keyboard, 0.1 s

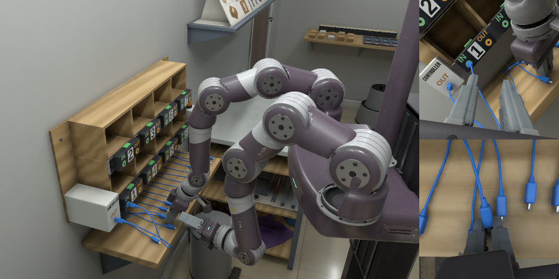R -112 881 1017, -44 89 8, 17 0 99, 12. L -45 757 869, -80 8 60, 40 81 42, 30. Base. Camera 902, 2 48 88, 100 -3 0

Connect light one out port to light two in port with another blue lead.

R> a3 s10 e2 x12
